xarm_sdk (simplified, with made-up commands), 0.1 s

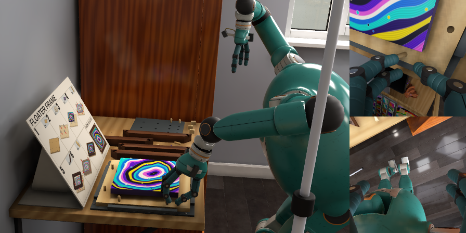R 280 -178 283, 0 0 -100, -17 -99 0, 113, tips 0 -65 145, 12 64 147, -12 65 146. L 364 489 45, 38 13 -92, -86 -32 -40, 17, tips 0 16 146, 12 -21 146, -12 -14 146. Base. Camera 123 1587 736, 21 -91 -36, -97 -24 5
right.set_servo_cartesian([279.6, -178.4, 283.0, 180.0, -0.2, -9.8])
right.set_gripper_position(759)
right.move_thumb(0.0, -65.1, 145.3)
right.move_index(11.5, 64.4, 146.8)
right.move_middle(-11.5, 64.9, 146.3)
left.set_servo_cartesian([364.2, 488.9, 45.5, -156.4, -0.5, -69.7])
left.set_gripper_position(112)
left.move_thumb(0.0, 16.1, 145.6)
left.move_index(11.5, -20.8, 146.4)
left.move_middle(-11.5, -14.4, 146.1)
base.move(0.0, 0.0, 0.0)

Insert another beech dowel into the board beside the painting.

right.set_servo_cartesian([280.9, -176.9, 283.3, 179.9, -0.1, -9.8])
right.set_gripper_position(758)
right.move_thumb(0.0, -65.3, 145.3)
right.move_index(11.5, 63.9, 146.5)
right.move_middle(-11.5, 64.9, 146.2)
left.set_servo_cartesian([365.5, 489.9, 32.2, -158.1, -0.1, -69.5])
left.set_gripper_position(81)
left.move_thumb(0.0, 16.2, 145.5)
left.move_index(11.5, -10.3, 146.8)
left.move_middle(-11.5, -14.3, 146.0)
